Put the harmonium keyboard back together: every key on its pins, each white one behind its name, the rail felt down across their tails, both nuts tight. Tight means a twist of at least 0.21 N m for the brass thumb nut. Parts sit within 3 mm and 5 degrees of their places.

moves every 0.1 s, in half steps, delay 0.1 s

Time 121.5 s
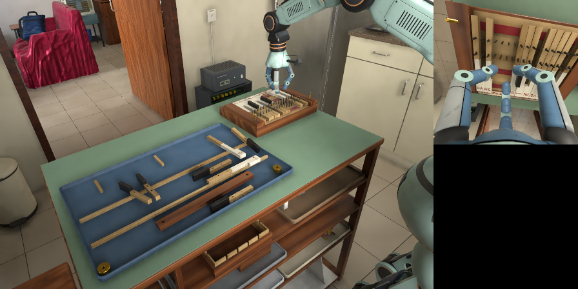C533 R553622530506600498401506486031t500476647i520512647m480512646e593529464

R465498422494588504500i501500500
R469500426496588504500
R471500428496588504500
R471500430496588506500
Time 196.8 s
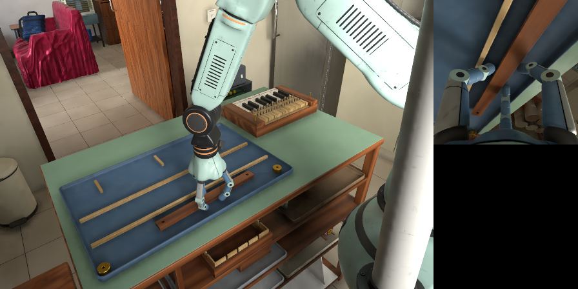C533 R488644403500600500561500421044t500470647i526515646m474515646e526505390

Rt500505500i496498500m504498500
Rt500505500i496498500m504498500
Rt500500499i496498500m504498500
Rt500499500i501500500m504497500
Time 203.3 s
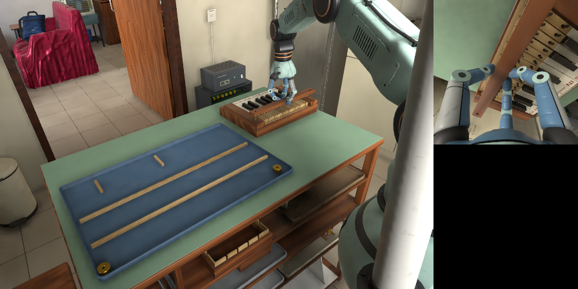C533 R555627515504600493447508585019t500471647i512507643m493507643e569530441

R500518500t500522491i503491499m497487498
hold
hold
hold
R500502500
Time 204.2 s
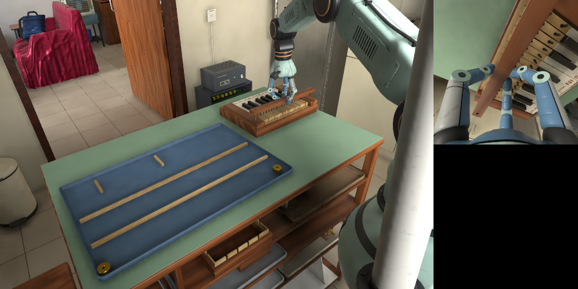C533 R555626515504600493447508585020t500471647i513507644m493507643e569530441

hold
hold
R500500500500498500500
hold
R500504500500498498500
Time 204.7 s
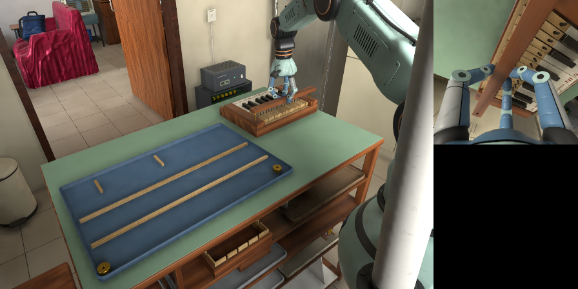C533 R556625515504600494447508585020t500471647i513507644m493507643e570529441

R500508500
R498510500
R498512500
R500514500
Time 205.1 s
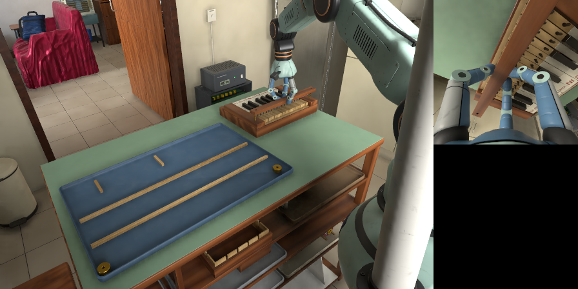C533 R555626515505600494447508584020t500471647i513507644m493507643e569530441

R500514500
R500514500
R500512498
R500506500
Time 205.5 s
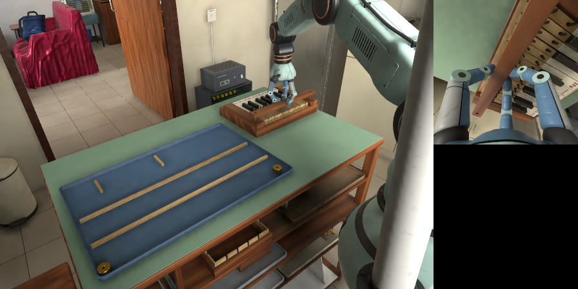C533 R555629515505600494447508584020t500471647i513507644m493507643e569532442

R500502500
hold
hold
Rt500517494i500493498m500494499
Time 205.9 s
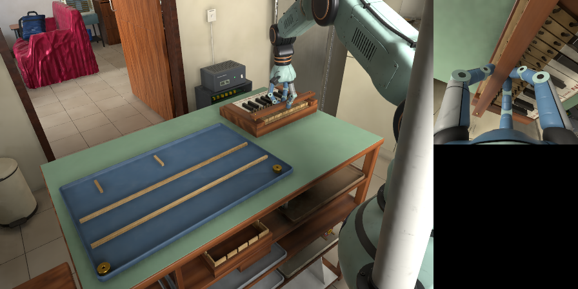C533 R555630515505600494447508584020t500471647i513507644m493507643e569532442

Rt500506498i500498499m499497499
Rt500499500i501500500m499500500
Rt500497500i503501500m497501500
Rt500496500i504501501m496502501
Ri504501500
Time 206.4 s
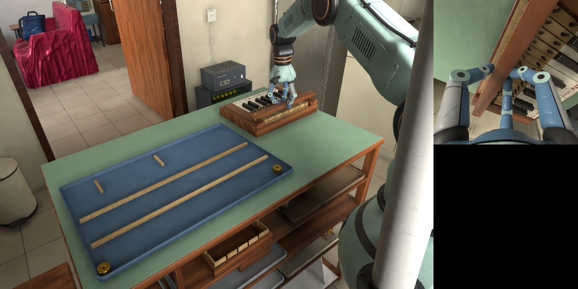C533 R555630515505600494447508584023t500469647i513508644m493509643e569532442

Rt500499500i505503501m493503501
Rt500504500i506504502m489504502
R500498500t500505499i506504502m488504502
R500486500i506504502m488504502
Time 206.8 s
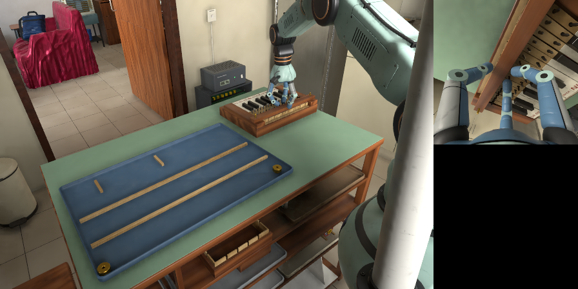C533 R555630515505600494447508584030t500467647i517510644m487511644e569532442

R498472498i506503502
R487460483500498500500t500501500i503502501m498501501
R472458462500496500500
R448468432500492500500m500499501
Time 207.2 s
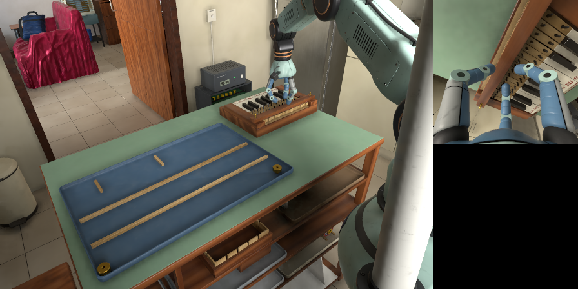C533 R554625514505600494446508584040t500471646i523513646m476515646e569527440

R430482409500488500500
R422492399500486502500
R421496397500484502500
R422498399500482502500
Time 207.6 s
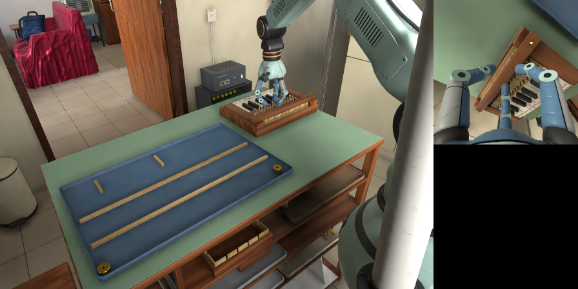C533 R541620496505600495440507579039t500472647i524514646m476514647e562513429

R422500399500482500500
R421500395500480500500
R421500395498480502500
R423500397498480502500
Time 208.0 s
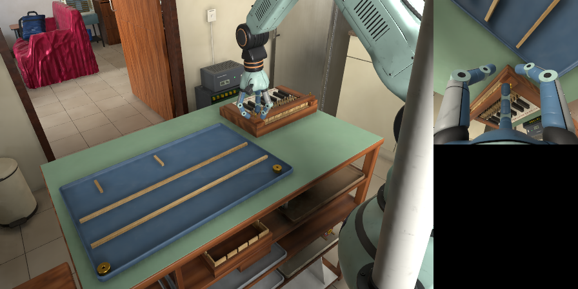C533 R524620474505600497429506570039t500472647i524514646m476514647e554503417

R422500399500478502500
R421500397500476502500
R421500395500476502500
R421498397500476502500
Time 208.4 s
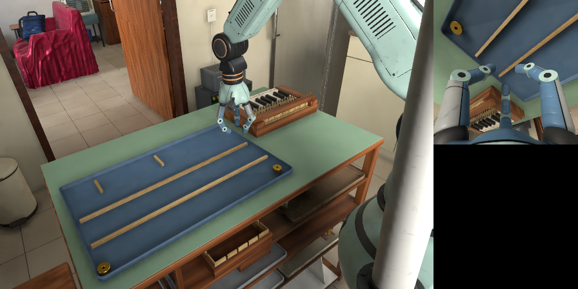C533 R507620451505600498418505558039t500472647i524514646m476514647e547499406

R421500397498476502500
R423500397498476504500
R423500397498478504500
R422500399500478502500
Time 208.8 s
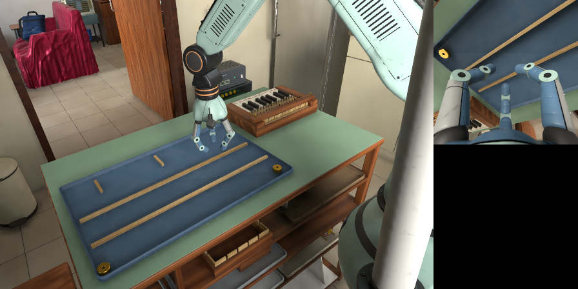C533 R489620429504600499409504542039t500472647i524514646m476514647e539497395

R422502399500476502500
R423500397498476502500
R423498397498478502500
R421500397500478504500
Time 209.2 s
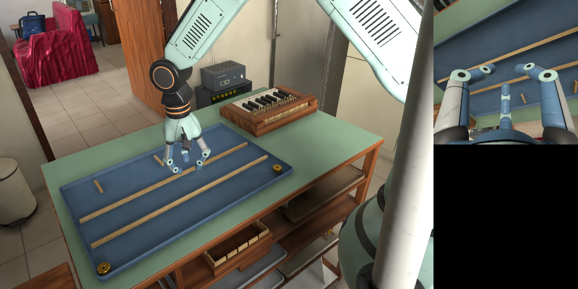C533 R472620407503600500403503526039t500472647i524514646m476514647e531499385

R420500399500478504500
R421502397498480502500
R421500397498480502500
R423502397498482502500
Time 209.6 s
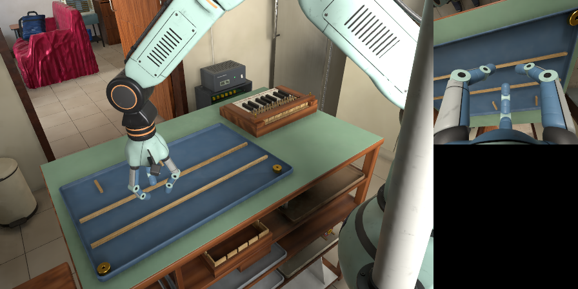C533 R455620384502600500401502510039t500472647i524514646m476514647e522504375

R425504397500484502500
R426520401500484504500
R430536409498486504500
R450554435498490502500
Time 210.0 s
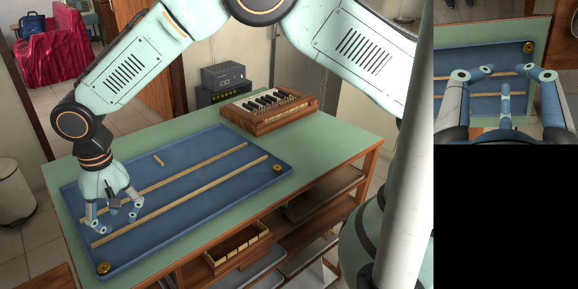C533 R438622362501600501400501497039t500472647i524514646m476514647e512514363

R470566462500492502500
R487558485500494502500
R496540498
R500518502
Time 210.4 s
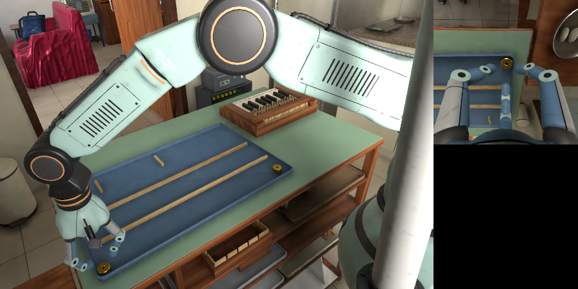C533 R430634352501600500400501490039t500472647i524514646m476514647e504527358

R500506500
R500500500
hold
R500502502
R500510502
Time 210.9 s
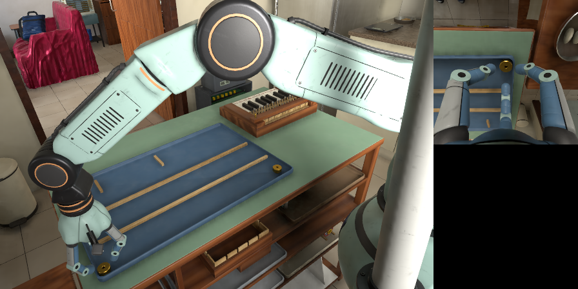C533 R430636352500600500400500490039t500472647i524514646m476514647e504528358

R500518500
R500522500
R498524500
R498520500
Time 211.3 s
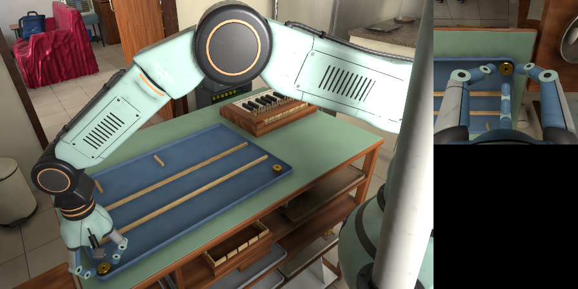C533 R430639352500600500400500490039t500472647i524514646m476514647e503530358

R500516500
hold
hold
Ri501500500
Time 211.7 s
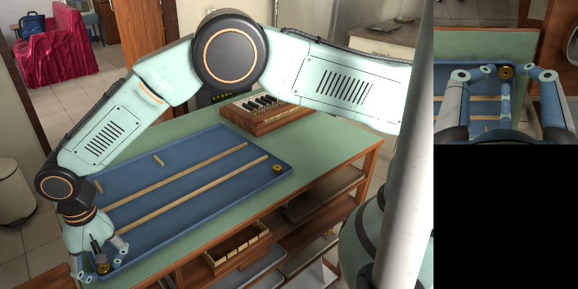C533 R430642353500600500400500490039t500472647i524514646m476514647e502532358

hold
Rt500505500m504498500
Rt500505498i494496498m507496497
Rt500505498i493496498m507496497
R498500502t500504499i492495498m506496498
R498500506t500503499m504498499
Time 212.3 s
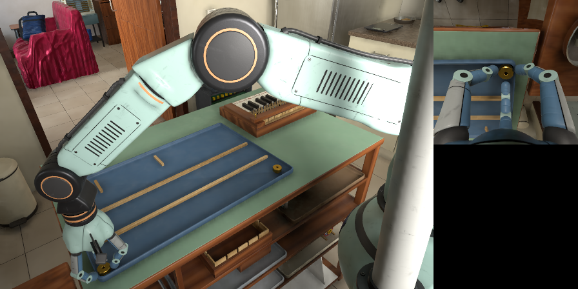C533 R430642352500600500400500490031t500477645i522513646m482511645e502532358

R495502510t500504499i493495498m504498499
R493502514t500505499i491494497m504498499
R493502510t500505498i490494496m504498498
Rt500506498i488493495m504498498
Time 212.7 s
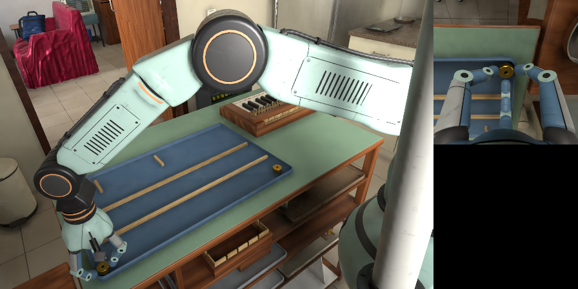C533 R429642354500600500400500490027t500478645i522513646m486508644e502533359

Rt500508497i486491494m505497498
Rt500509497i485491494m505497498
Rt500510496i484490493m505497498
Rt500507498i488491495m500500501
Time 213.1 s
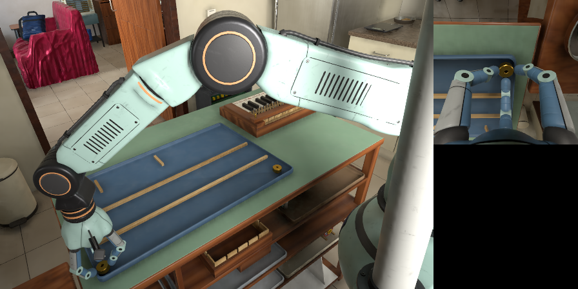C533 R429642354500600500400500490022t500479645i522513646m491505641e502533359

R500502502t500505499i490492496m496502502
R500498502t500504499i492493497m495503503
R500496504t500502499i494494497m494503502
R503496508t500501499i495494497m495503502
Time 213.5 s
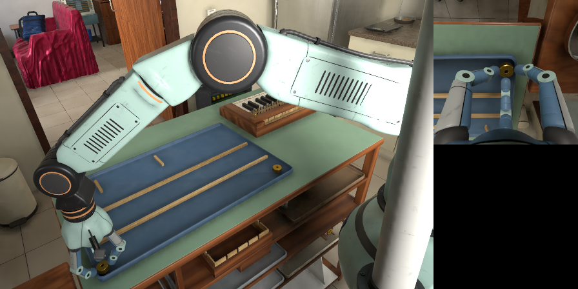C533 R429642354500600500400500490023t500479646i522514647m490506643e502533359

R509498515t500499500i495496498m496503502
R515500521i495496498m497502502
R517502523t500502500i491493497m501499500
R513502519t500498501i495495498m496502501
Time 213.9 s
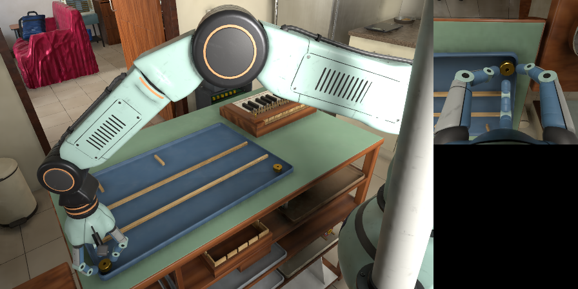C533 R430641357500600500400500490029t500479645i524515648m484509645e503531360

R509502513i494495498m496502501
Ri494495498
Ri492493498
hold
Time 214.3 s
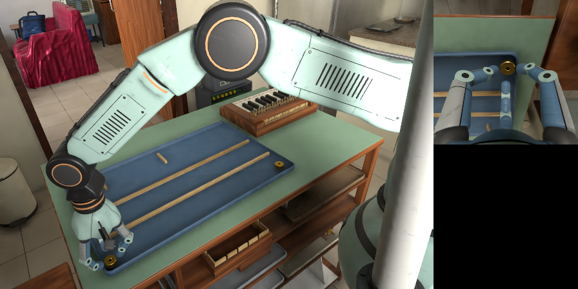C533 R432642359500600500400500490033t500477646i525515648m481511646e503529362

Ri490492497
R502500502t500498500i491492496m498501500
R500498498
R503496492i491491495
R509496485
R513498487
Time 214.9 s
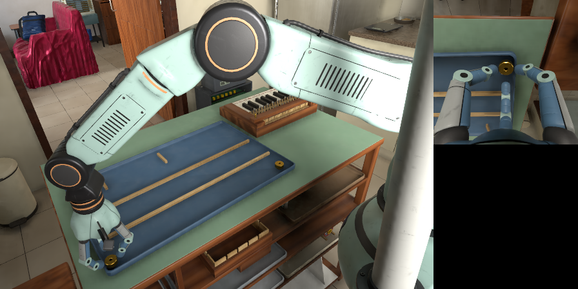C533 R432641358500600500400500490033t500475646i521513647m479512646e503529361

R510500497i502502501
R509500511i505505502
R513500519i505505502
R515502521i504504502
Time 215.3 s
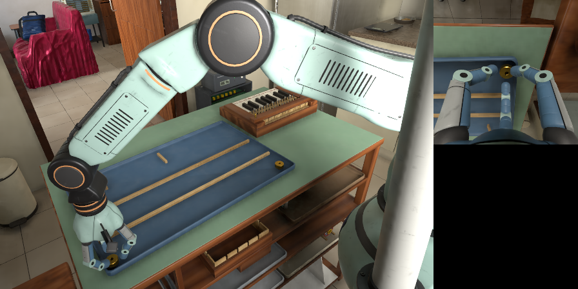C533 R434641358500600500400500490031t500475646i518509645m479512646e504527361

R513506521
R507504514
hold
hold
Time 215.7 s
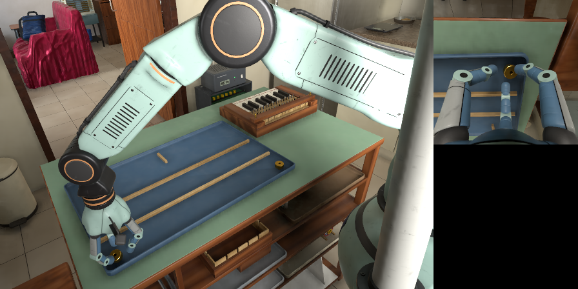C533 R437641361500600500400500490035t500475646i523513647m479512646e505525363

hold
R500498500t500498500i501501500m498501500
R500494500500498500500i502501500
R498496498500486500500m498501500
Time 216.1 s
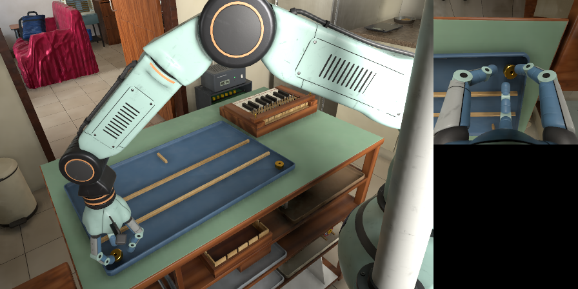C533 R437641362500600500400500490035t500475646i523513647m479512646e505525364

R498500496500474500500i501500500
R498502494500472500500i499499500
R498500496500476500500
R498500498
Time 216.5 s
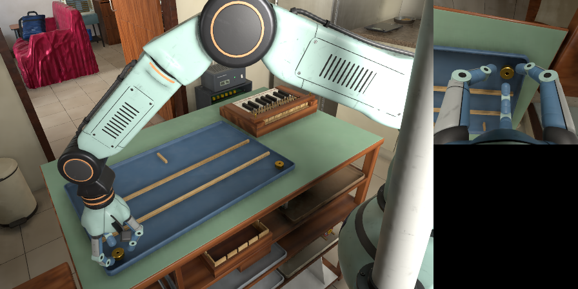C533 R436641361500600500403500475039t500473646i524514647m477513646e505525363

R500500500500496500500
R500500500
hold
Ri499499499
R500506500500494500500t500505498i493496497m506497498
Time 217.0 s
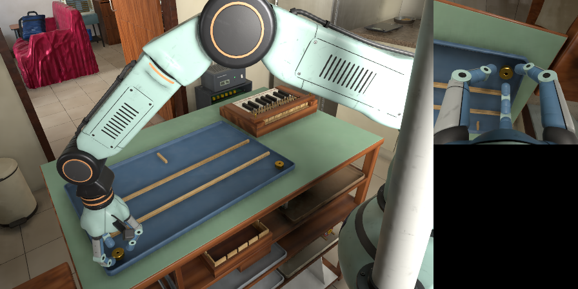C533 R436641361500600500405500469038t500473646i523513647m477513646e505525363

R500512498500488500500t500501500i499499500m501500500
R498512500500490500500t500506498i492496497m508496497
R498508500t500511496i486492494m514492494
R500504500t500499501i502502501m498501501
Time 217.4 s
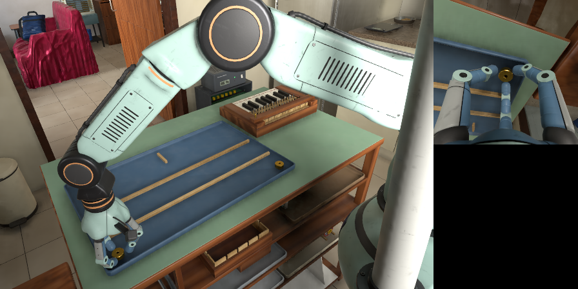C533 R436643360500600500407500464031t500476646i520511646m480512645e505527363

Ri506504503
Rt500494503i507504503m493503503
Rt500497501m496502501
Rt500505500i496497500m503498500
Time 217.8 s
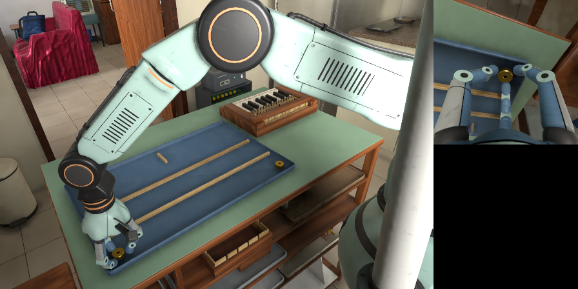C533 R436643360500600500407500464033t500475647i521512647m479512646e505527363

hold
Rt500506500
Rt500505500i495497500m504498500
Rt500501500i495497500m504498500
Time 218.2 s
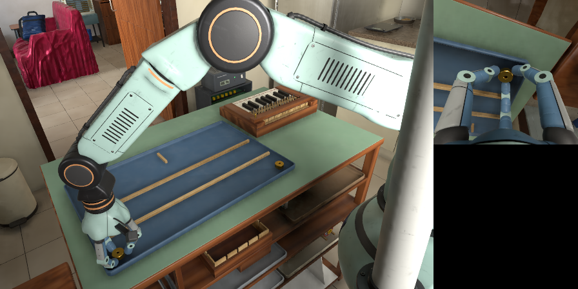C533 R436643360500600500407500464026t500479647i518510647m481511646e505527363

Rt500502499i498499499m501499500
Rt500508496i490495494m509495495
Rt500515493i483490489m516491490
R500498500t500518491i478488486m521488487
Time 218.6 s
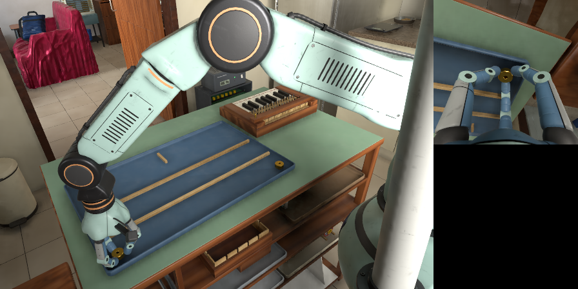C533 R436643360500600500407500464023t500481646i516509646m482510646e505527363

R500482500i479488487
R502462502
R507434509500498500500i480488488
R517414519500494500500
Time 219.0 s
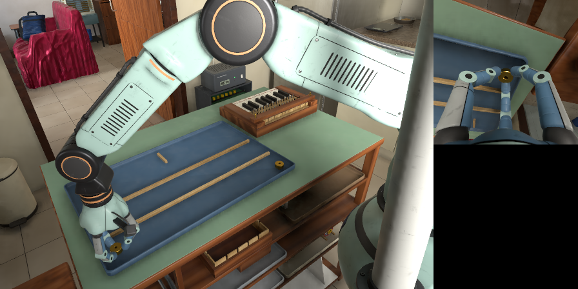C533 R436638361500600500407500464021t500482646i516509646m483510646e506524363

R537412545500492500500
R560426570500490498500
R572454587500488498500
R582478596500488498500
